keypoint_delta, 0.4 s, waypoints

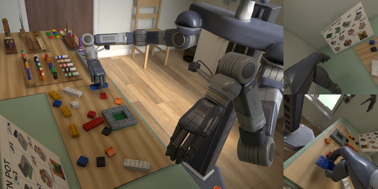R -153 663 1052, 0 100 1, 57 1 -82, 26, tips 15 26 124, 23 67 125, 6 66 125, -10 40 64, -21 39 57. L 169 430 432, 0 100 0, 74 0 67, 96, tips 15 12 123, 21 -106 124, 4 -106 125, -13 -107 122, -28 -104 102. Base. Camera 718, 7 55 83, 99 -12 0

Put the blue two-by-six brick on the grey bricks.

R570470420516500491484500509t503532489i498484495m499484494r499500495l501501497 L502500499499501500499500500 B500500500
